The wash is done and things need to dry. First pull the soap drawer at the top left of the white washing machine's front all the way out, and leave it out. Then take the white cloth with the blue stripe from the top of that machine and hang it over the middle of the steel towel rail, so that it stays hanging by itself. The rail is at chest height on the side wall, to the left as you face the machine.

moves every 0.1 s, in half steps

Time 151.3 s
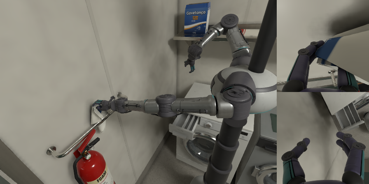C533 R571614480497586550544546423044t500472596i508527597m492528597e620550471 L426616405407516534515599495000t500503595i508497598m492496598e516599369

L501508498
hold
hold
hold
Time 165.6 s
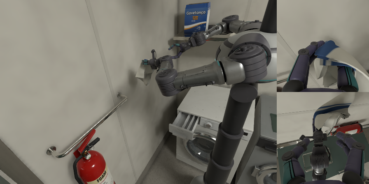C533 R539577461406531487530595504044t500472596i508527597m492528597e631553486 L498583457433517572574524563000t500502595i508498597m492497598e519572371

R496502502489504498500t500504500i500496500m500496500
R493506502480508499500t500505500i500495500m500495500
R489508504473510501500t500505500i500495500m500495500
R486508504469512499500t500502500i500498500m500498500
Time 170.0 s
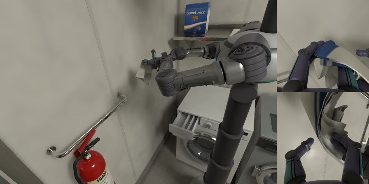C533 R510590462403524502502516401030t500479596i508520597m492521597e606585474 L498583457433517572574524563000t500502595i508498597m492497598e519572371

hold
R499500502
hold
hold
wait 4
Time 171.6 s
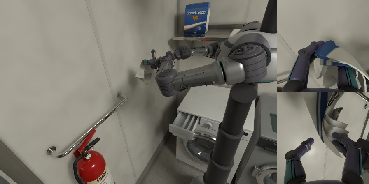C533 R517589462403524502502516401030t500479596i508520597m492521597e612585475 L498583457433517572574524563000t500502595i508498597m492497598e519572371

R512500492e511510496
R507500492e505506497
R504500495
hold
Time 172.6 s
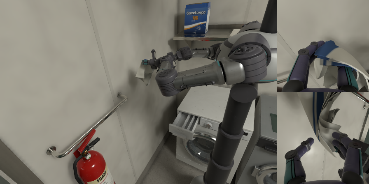C533 R518590460403524502502516401030t500479596i508520597m492521597e613588473 L498583457433517572574524563000t500502595i508498597m492497598e519573371

R480508496e484508488
R476506500e479502490
R475506502
R477504502
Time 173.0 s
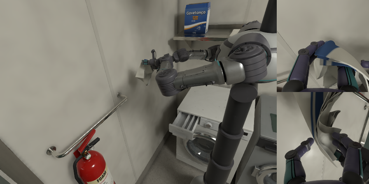C533 R513592459403524502502516401030t500479596i508520597m492521597e608589471 L498583457433517572574524563000t500502595i508498597m492497598e519572371

R483498504
R489494506
R493494508
R495496506
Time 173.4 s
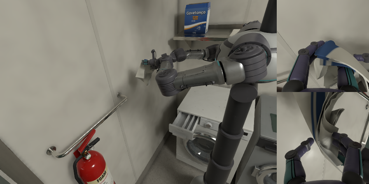C533 R510592461403524502502516401030t500479596i508520597m492521597e606588471 L498583457433517572574524563000t500502595i508498597m492497598e519572371

R497496503
hold
hold
hold
hold
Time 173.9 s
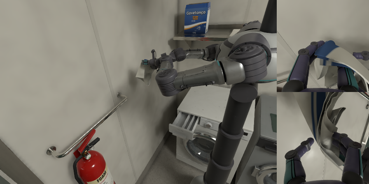C533 R510591461403524502502516401030t500479596i508520597m492521597e605588471 L498583457433517572574524563000t500502595i508498597m492497598e519572371

hold
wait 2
Rt500502500m500498499
Rt500515500m500485499
Rt500526493m500477492
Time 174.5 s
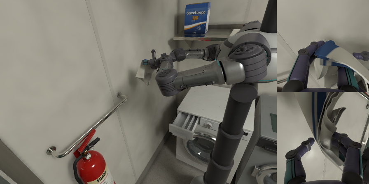C533 R510591461403524502502516401026t500482596i508520597m492518597e605588471 L498583457433517572574524563000t500502595i508498597m492497598e519572371

Rm500478491
Rm500484492
hold
hold
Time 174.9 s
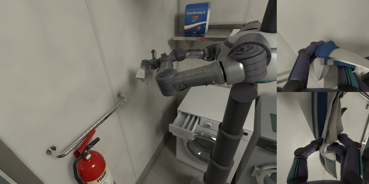C533 R510591461403524502502516401006t500497594i508520597m492507594e605588471 L498583457433517572574524563000t500502595i508498597m492497598e520572371

Rm500487493
hold
hold
hold
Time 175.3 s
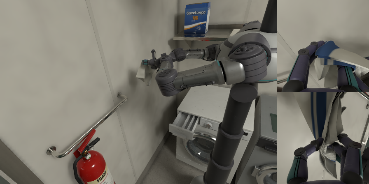C533 R510591461403524502502516401006t500497594i508520597m492507594e605588471 L498583457433517572574524563000t500502595i508498597m492497598e520572371

hold
hold
hold
hold
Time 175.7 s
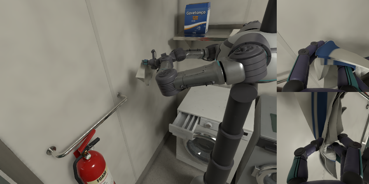C533 R510591461403524502502516401006t500497594i508520597m492507594e605588471 L498583457433517572574524563000t500502595i508498597m492497598e520572371

hold
hold
hold
hold
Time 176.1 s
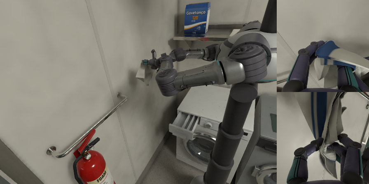C533 R510591461403524502502516401006t500497594i508520597m492507594e605588471 L498583457433517572574524563000t500502595i508498597m492497598e520572371

Rt500495502i500497500m500505502
Ri500495500
Rm500504502
Ri500495500
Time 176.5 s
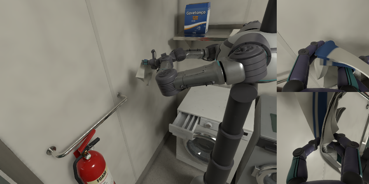C533 R510591461403524502502516401010t500492596i508516597m492511596e605588471 L498583457433517572574524563000t500502595i508498597m492497598e519572371

Ri500495500
Ri500495500
Ri500495500
Ri500495500
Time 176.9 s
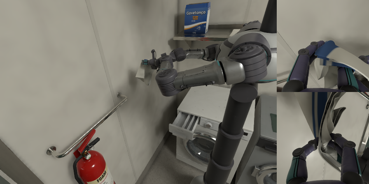C533 R510591461403524502502516401008t500492596i508511597m492512597e605588471 L498583457433517572574524563000t500502595i508498597m492497598e519572371

Ri500495500
Ri500495500
Ri500494500
Ri500494500
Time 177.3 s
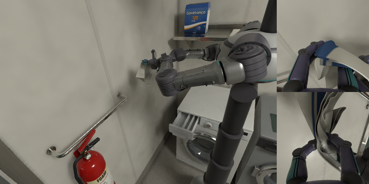C533 R510591461403524502502516401007t500491596i508506597m492512597e605588471 L498583457433517572574524563000t500502595i508498597m492497598e519572371

Ri500494499
Ri500493499
Ri500493499
Rt500504498i500495498m500497499
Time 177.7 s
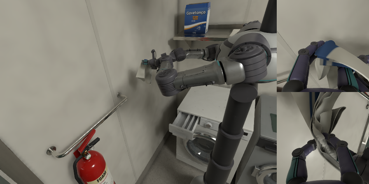C533 R510591461403524502502516401006t500490596i508503598m492512597e605588471 L498583457433517572574524563000t500502595i508498597m492497598e519572371

Rt500519490i500485491m500486494
Rt500529478i500477482m500477487
Rt500531473i500473478m500475485
hold
Rm500478486
Rm500478486
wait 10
Lt500474477i500525481m500526480
Lt500489491i500510492m500511491
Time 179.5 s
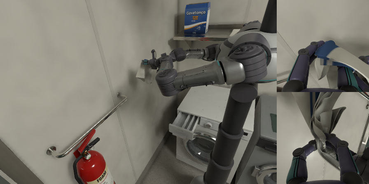C533 R510591461403524502502516401001t500493595i508503597m492507595e605588471 L498583457433517572574524563000t500502595i508497597m492497598e519572371

Lt500510500i500490498m500491498
Lt500519502i500483500m500484499
Lt500522503i500481500m500482500
Li500486500m500487500
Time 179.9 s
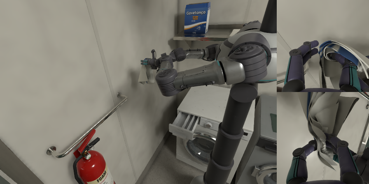C533 R510591461403524502502516401001t500493595i508503597m492507595e605588471 L498583457433517572574524563021t500517596i508484597m492484597e519572371

Lt500506500i500495500m500495500
hold
L500500497
L498498496t500499500
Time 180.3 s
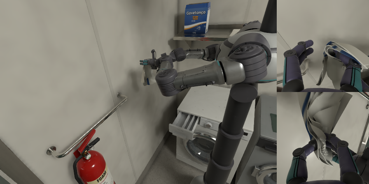C533 R510591461403524502502516401001t500493595i508503597m492507595e606588471 L498583456433517572574524563032t500523596i508479597m492479597e519572370

L498498496t500499500
L498498496
L498498493t500499500
L498496493
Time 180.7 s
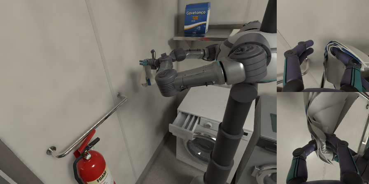C533 R510591461403524502502516401001t500493595i508503597m492507595e605588471 L497583455433517572574524563031t500522596i508479597m492479597e519572369

R502498501501498498500 L501496490
R505498504503498497500 L506494484
R506494508508498494500 L511494475
R511490512513494488500 L516492466
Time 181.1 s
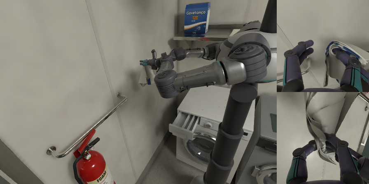C533 R510591462404527502504519402001t500493595i508503597m492507595e606585473 L498582452433517572574524563031t500522596i508479597m492479597e518572366

R515488516519492482500 L518490460e492504467
R515486516522492477500 L520488459500502500500e493504465
R514486512524492476500 L518490460500504500500t500499500
R512488508525490474500 L517494462501510498500
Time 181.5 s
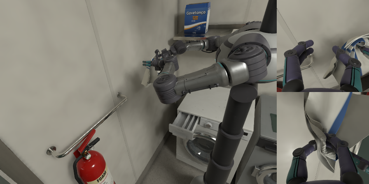C533 R513588465409542501514533407001t500493595i508503597m492507595e606575479 L502580443434517573575524562031t500522596i508479597m492479597e516572358

R510488504525490474500e489464509 L514500465501516496500
R510488501525490474500 L509506468502522494500
R510488498525490474500 L506510471504526493500
R508490499525490474500 L505512473502530491500
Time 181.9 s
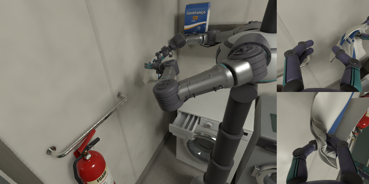C533 R516586466419558504529546416001t500493595i508503597m492507595e604567481 L505581436447518583585520549030t500521596i508479597m492479597e515571347

R508490499525490474500 L507512474502532491500
R510490501525490474500 L508512475504530493500
R510490501525490474500e483478496 L513512479504530493500
R508490499527490475500 L516512485501530493500
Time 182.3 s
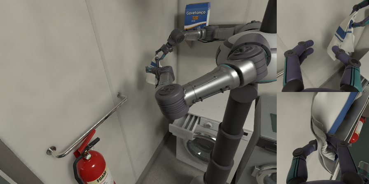C533 R518584466431572511545554429001t500493595i508503597m492507595e600561480 L507584431469519593595513528030t500521596i508479597m492479597e516569336

R508488499527490475500 L520514489501530493500
R510490501525492474500 L524514494504532493500
R510490501522492477500 L524514497504530493500
R508492499520492480500 L521512497502526494500
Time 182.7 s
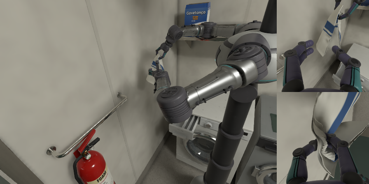C533 R520582467445580521560556443000t500494595i508503597m492507595e595555478 L512587430493518598600508506030t500521596i508479597m492479597e517569333

R506494500517494483500 L518510497502520494500
R504494498510496488500 L513506498501512496500
R503496500505498494500 L507502498500506497500
L503500500500504500500
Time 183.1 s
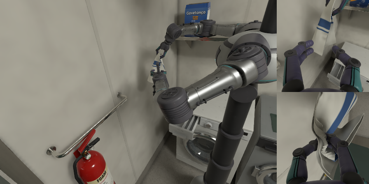C533 R521581467451583527567555450000t500494595i508503597m492507595e593552477 L515589429504517598600504495030t500521596i508479597m492479597e517570333

hold
hold
hold
hold
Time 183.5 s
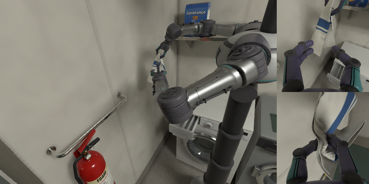C533 R521581467451583527567555450000t500494595i508503597m492507595e593552477 L515589429505517598600505494030t500521596i508479597m492479597e517570333

hold
hold
hold
hold
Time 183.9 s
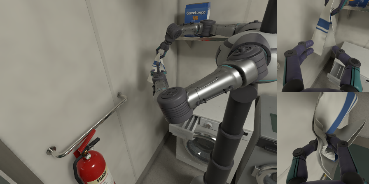C533 R521581467451583527567555450000t500494595i508503597m492507595e593552477 L515589430505517598600505495030t500521596i508479597m492479597e517570333

hold
hold
hold
hold
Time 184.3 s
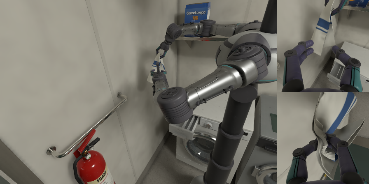C533 R521581467451583527567555450000t500494595i508503597m492507595e593552477 L515589429505517598600505495030t500521596i508479597m492479597e517570333

hold
hold
hold
hold
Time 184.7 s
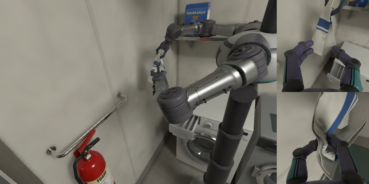C533 R521581467451583527567555450000t500494595i508503597m492507595e593552477 L515589429505517598600505495030t500521596i508479597m492479597e517570333

hold
hold
hold
hold
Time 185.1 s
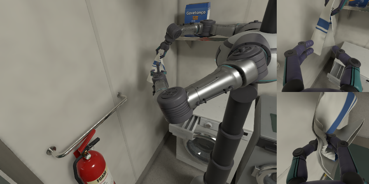C533 R521581467451583527567555450000t500494595i508503597m492507595e593552477 L515589429505517598600505495030t500521596i508479597m492479597e517570333

hold
hold
hold
hold
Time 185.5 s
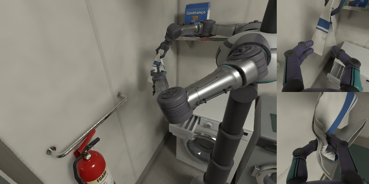C533 R521581467451583527567555450000t500494595i508503597m492507595e593552477 L515589429505517598600505495030t500521596i508479597m492479597e517570333

hold
hold
hold
hold
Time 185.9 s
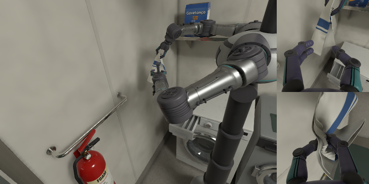C533 R521581467451583527567555450000t500494595i508503597m492507595e593552477 L515589429505517598600505495030t500521596i508479597m492479597e517570333

hold
hold
hold
hold
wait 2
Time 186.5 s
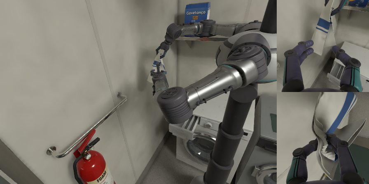C533 R521581467451583527567555450000t500494595i508503597m492507595e593552477 L515589429505517598600505495030t500521596i508479597m492479597e517570333

hold
hold
hold
L505504507500494503500
L507510514500486506500
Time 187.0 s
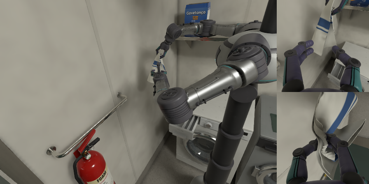C533 R521581467451583527567555450000t500494595i508503597m492507595e593552477 L515589430503517598600506496030t500521596i508479597m492479597e517570334

L512516523502478510500
L515520532502470513500
L517522536502466513500
L517522536501466514500e525562545
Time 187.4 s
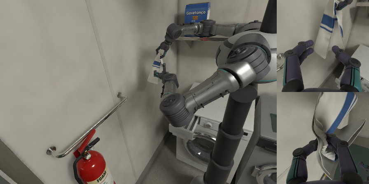C533 R521581467451583527567555450000t500494595i508503597m492507595e593552477 L518594438478515596597515520030t500521596i508479597m492479597e520581340

L515522534501466514500e531562550
L515524534503466515500e535554554
Re500508500 L512522535502468513500e534544556
L508518533502474510500e532534552
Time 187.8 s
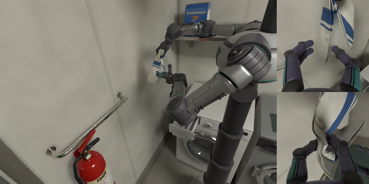C533 R521581467451583527567555450000t500494595i508503597m492507595e593552477 L520598444456511589588523541030t500521596i508479597m492479597e527593352

L499512531502484507500
L491506532500492503500
L485504529
L482502527
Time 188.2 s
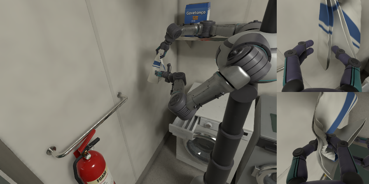C533 R521581467451583527567555450000t500494595i508503597m492507595e593553477 L518601452448509585584526548030t500521596i508479597m492479597e530595360

L482500524
L484500521
L484500521
L484502518
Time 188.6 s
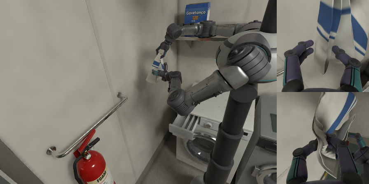C533 R521581467451583527567555450000t500494595i508503597m492507595e593553477 L514601457449509585584526548030t500521596i508479597m492479597e530593365

L488500514
L492498509
hold
L500500500
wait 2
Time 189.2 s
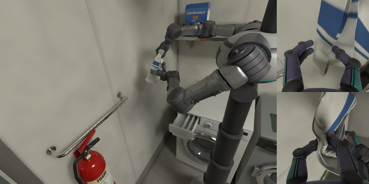C533 R521581467451583527567555450000t500494595i508503597m492507595e593553477 L513601459449509585584526548030t500521596i508479597m492479597e530592367

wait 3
L504500495500502500500
L505500491500506500500
L507498485500508500500
L513496479502510501500
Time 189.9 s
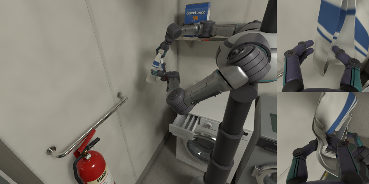C533 R521581467451583527567555450000t500494595i508503597m492507595e593553477 L514601457452509587586526545030t500521596i508479597m492479597e529592364

L514500478500512500500
L513504479500514500500
L513510482500514500500e501508474
L512514484500514500500
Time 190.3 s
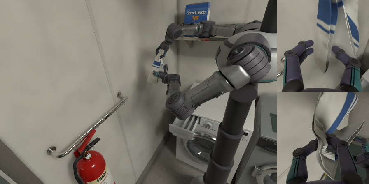C533 R521581467451583527567555450000t500494595i508503597m492507595e593553477 L516601453459509591589526537030t500521596i508479597m492479597e528593358

L512516486500514500500
L510516485500514500500
L508514488500510500500
L505508491500506500500
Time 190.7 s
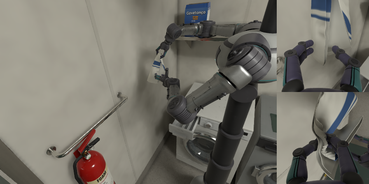C533 R521581467451583527567555450000t500494595i508503597m492507595e593553477 L519605450469509595593526528030t500521596i508479597m492479597e528594354

L504504495
hold
hold
hold
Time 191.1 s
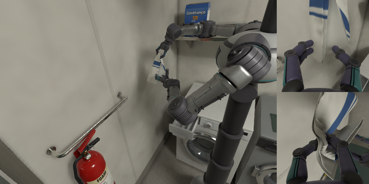C533 R521581467451583527567555450000t500494595i508503597m492507595e593553477 L519606449471509595593526526030t500521596i508479597m492479597e528594353

hold
hold
hold
hold
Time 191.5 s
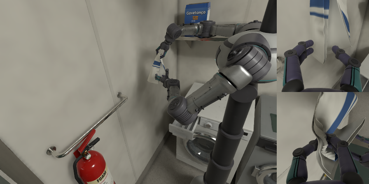C533 R521581467451583527567555450000t500494595i508503597m492507595e593553477 L519606449471509595593526526030t500521596i508479597m492479597e528594353

hold
hold
hold
hold
hold
